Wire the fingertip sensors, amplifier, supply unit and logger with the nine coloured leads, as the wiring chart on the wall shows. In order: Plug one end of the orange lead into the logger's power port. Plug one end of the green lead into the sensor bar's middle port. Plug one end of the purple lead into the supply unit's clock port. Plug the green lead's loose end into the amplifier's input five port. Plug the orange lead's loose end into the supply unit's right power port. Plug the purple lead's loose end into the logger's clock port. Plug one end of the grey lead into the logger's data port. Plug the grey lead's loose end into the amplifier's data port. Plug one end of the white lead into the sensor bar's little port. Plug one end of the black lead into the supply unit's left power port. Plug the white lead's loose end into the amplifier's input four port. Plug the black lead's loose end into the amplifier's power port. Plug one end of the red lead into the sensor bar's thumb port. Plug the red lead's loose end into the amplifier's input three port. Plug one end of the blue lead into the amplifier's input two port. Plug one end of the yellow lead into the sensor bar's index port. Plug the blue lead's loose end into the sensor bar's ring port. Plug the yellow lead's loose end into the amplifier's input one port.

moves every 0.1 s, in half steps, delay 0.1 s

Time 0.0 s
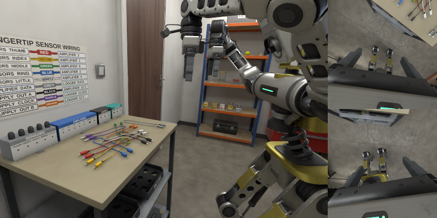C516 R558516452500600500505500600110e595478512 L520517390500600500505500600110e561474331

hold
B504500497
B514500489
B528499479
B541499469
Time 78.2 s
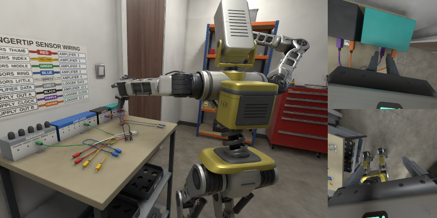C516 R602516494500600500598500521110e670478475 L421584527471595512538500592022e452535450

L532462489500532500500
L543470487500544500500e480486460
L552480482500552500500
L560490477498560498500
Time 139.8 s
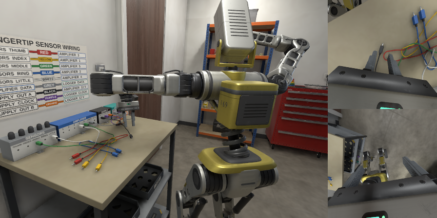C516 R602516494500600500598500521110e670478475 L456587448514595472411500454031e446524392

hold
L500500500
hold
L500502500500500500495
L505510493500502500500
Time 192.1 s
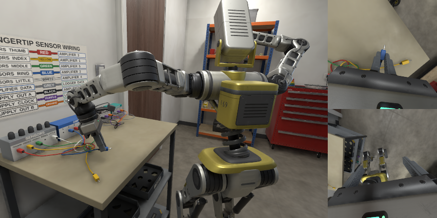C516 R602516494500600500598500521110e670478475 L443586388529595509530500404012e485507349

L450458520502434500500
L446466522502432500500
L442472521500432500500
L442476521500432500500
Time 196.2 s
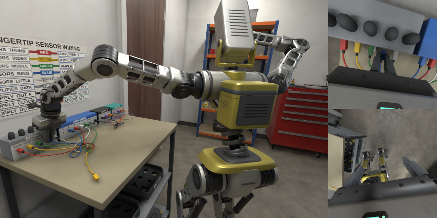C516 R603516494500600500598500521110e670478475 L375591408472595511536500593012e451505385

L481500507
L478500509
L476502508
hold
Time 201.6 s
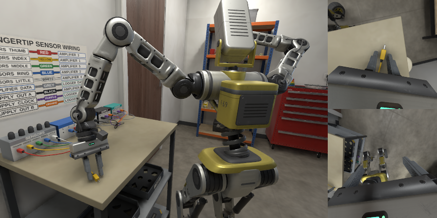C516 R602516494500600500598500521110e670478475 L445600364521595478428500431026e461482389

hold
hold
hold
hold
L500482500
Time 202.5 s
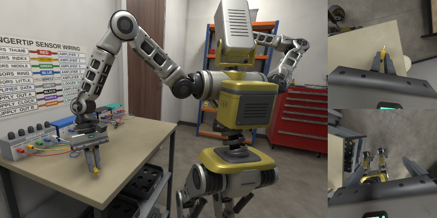C516 R602516494500600500598500521110e670478475 L445592364520595476424500435012e465477390

L488456512500526498500
L488466512500522498500
L491476509500516500500
L495488505500510500500
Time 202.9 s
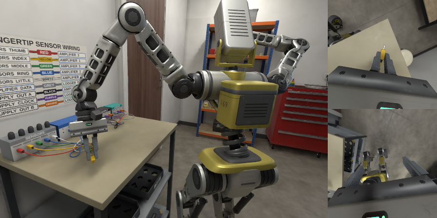C516 R602516494500600500598500521110e670478475 L442583366516595473414500449012e471471391

hold
hold
hold
R500496500
R500490500e500490500 L500502500e492496501
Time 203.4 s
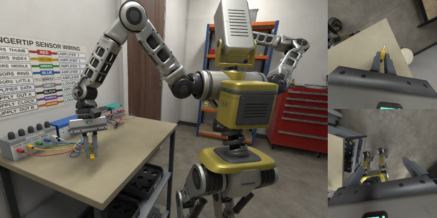C516 R602516494500600500598500521110e670478475 L442582367515595473412500452012e472470392

R500482500e500480500 Le486492500
R500474500e500474500 Le480490501
R500470500e500470500 Le478488500
R500466500e500464500 Le475486502
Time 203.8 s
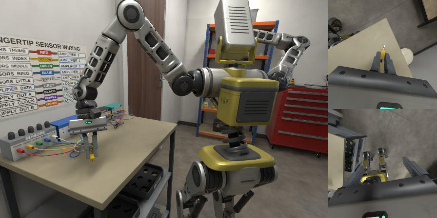C516 R602513494500600500598500521110e670475475 L442582367515595473412500452012e469468392

R500462500e500460500 Le473486502
R500460500e500460500 Le473488502
R500460500e500460500 Le473488502
R500462500e500460500 Le475488504
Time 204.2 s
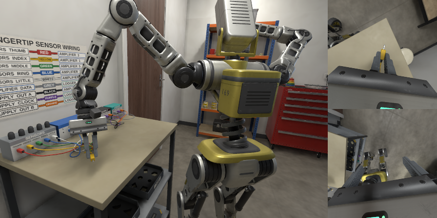C516 R602504494500600500598500521110e670466475 L442582367515595473412500452012e464465392

R500464500e500462500 Le477490504
R500468500e500468500 L500500500e481492503
R500474500e500474502 L500498500e486492502
R500482500e500482502 Le490494500
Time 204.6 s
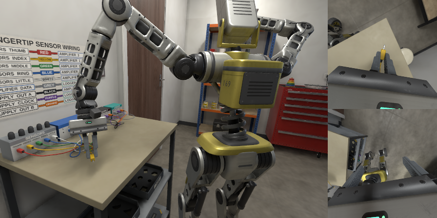C516 R602497494500600500598500521110e670459475 L442582367515595473412500452012e459464393

R500488500e500488500 L500498500
hold
R500498500
hold
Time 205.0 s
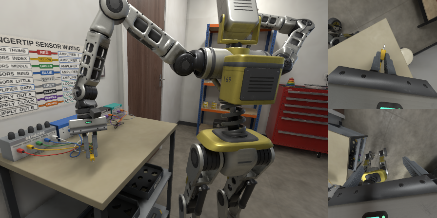C516 R602494494500600500598500521110e670456475 L442582366515595473412500452012e457463393

hold
L490492515500508500500
L477482529500520500500
L468474537500530500500
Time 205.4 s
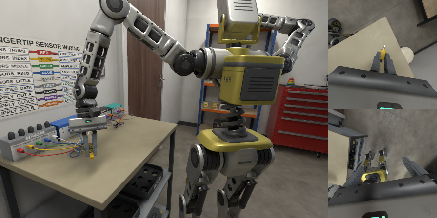C516 R602494494500600500598500521110e670456475 L440581369514595472410500456012e457462393

L460472544500540500500
L454470549500552500500
L451468555500560500500
L450470557500566500500
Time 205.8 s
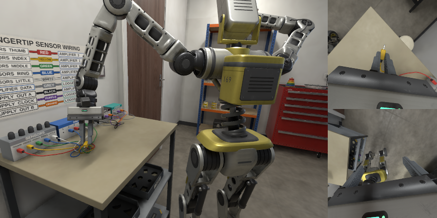C516 R602494494500600500598500521110e670456475 L432575378504595469401500487012e459458398

L452472557502568500500
L453478555502568500500
L453484555500570500500
L452488557500570502500
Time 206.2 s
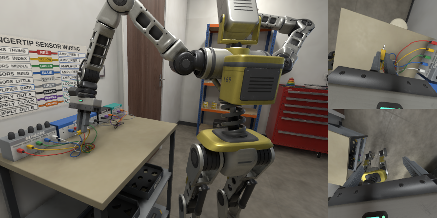C516 R602494494500600500598500521110e670456475 L421570390489595471407500537012e462454400

L454494557500570502500
L456500558500570500500
L456506560500570500500
L456512560502568500500
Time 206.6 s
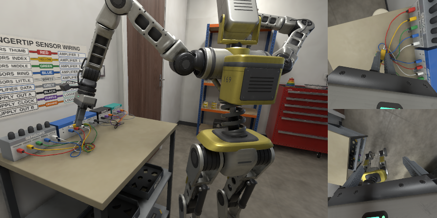C516 R602494494500600500598500521110e670456475 L412569403475595480438500579012e461455399

L456516562502568500500
L458522562500570500500
L458526562500570500500
L460534560500566500500
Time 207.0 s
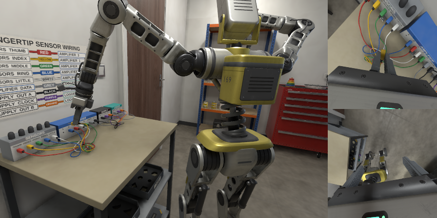C516 R602494494500600500598500521110e670456475 L402573416469595495485500599012e457462394

L463544551500558500500
L470552536500548500500
L474554520500540502500
L475548514500528502500
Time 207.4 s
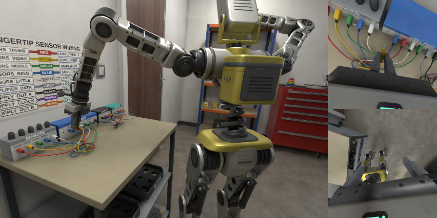C516 R602494494500600500598500521110e670456475 L395582426470595508525500597012e451476391

L472538512500516500500
L470528511500508500500
L472518510
L483508505
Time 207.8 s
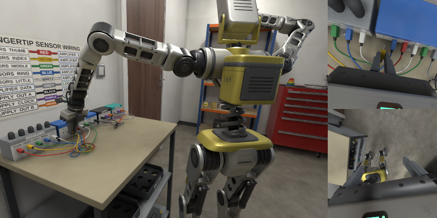C516 R602494494500600500598500521110e670456475 L390589428471595511536500593012e447486392

hold
hold
hold
L498500500
L494500497
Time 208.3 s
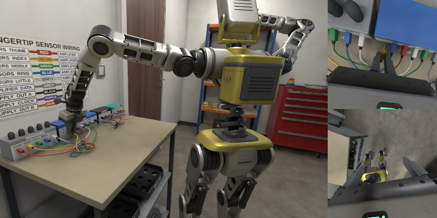C516 R602494494500600500598500521110e670456475 L387590429470595511536500593012e447488393

L491502494
L489502492502500502500
L490500496
L490500500
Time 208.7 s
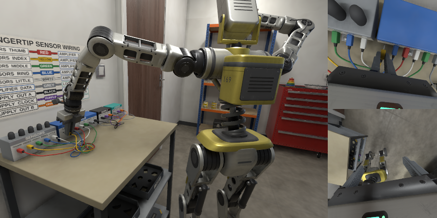C516 R602494494500600500598500521110e670456475 L386591428470595512536500593012e447489393

L489500504
L489500504
L487500506
L485500506
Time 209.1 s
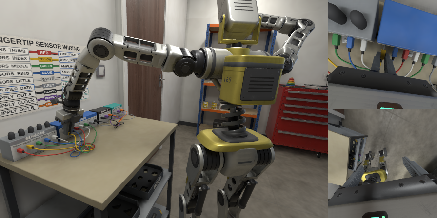C516 R603494494500600500598500521110e670456475 L384591428470595512536500593012e446490393

L480500509
L476502510
L472502512
L468504511
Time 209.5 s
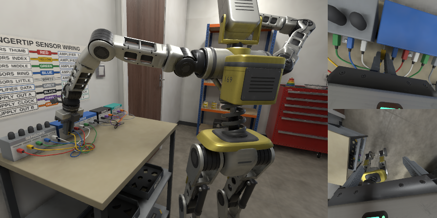C516 R603494494500600500598500521110e670456475 L383590428471595511536500593012e446492394

L476504508
L474504510
hold
L474504510
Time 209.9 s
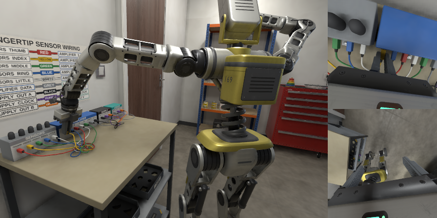C516 R603494494500600500598500521110e670456475 L382590429472595511536500593012e445493395

hold
L481502507
hold
L489502504
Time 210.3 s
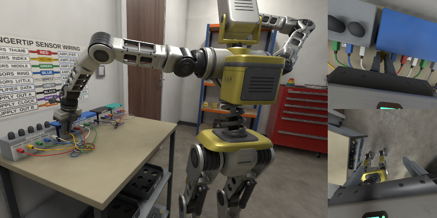C516 R603494494500600500598500521110e670456475 L381591429472595511536500593012e445494395

L498502502501500504510
L500500500
hold
L505484497
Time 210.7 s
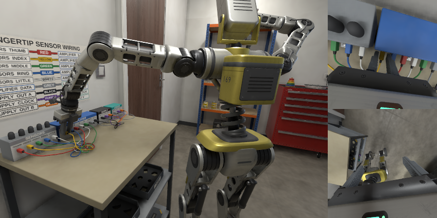C516 R602494494500600500598500521110e670456475 L381591430470595511536500593022e445493395

L511466496
L519446495
L527428496502500502510
L541416507
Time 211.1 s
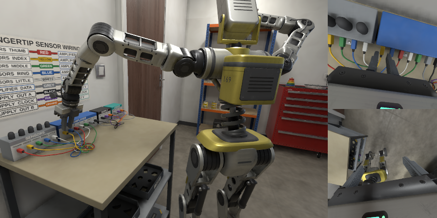C516 R602494494500600500598500521110e670456475 L384582429470595512536500593027e447487392

L557410521502500502516
L568414533501500504500e541414495
L572420542501500504516e542418505
L568432543502500502500
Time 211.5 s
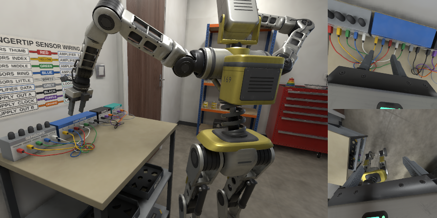C516 R602494494500600500598500521110e670456475 L397563433466593513536500593061e455469388

L559442538502500502506
L546456530
L533468522
L518482513
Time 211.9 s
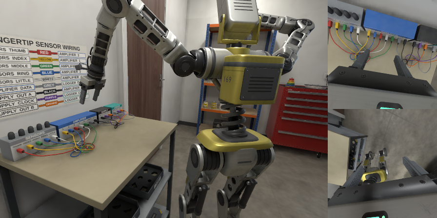C516 R602494494500600500598500521110e670456475 L408552441465593513536500593070e463457389

hold
hold
hold
hold
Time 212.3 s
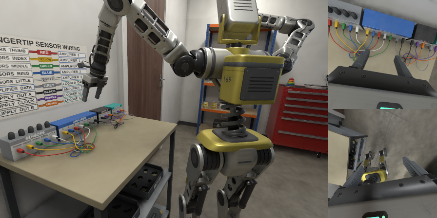C516 R602494494500600500598500521110e670456475 L410550442465593513536500593070e464456389

hold
hold
hold
hold
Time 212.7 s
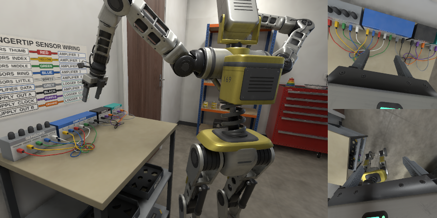C516 R602494494500600500598500521110e670456475 L410550442465593513536500593070e464456389

hold
hold
hold
hold
